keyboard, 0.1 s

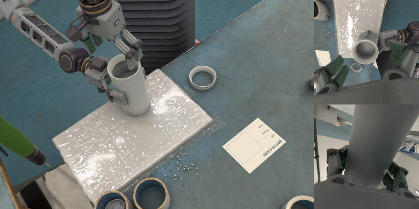R -149 630 473, 85 -1 -53, 53 0 85, 89. L -167 496 474, 0 100 1, -86 0 50, 112. Camera 742, -10 84 54, 99 12 0

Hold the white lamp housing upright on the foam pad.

R> x10
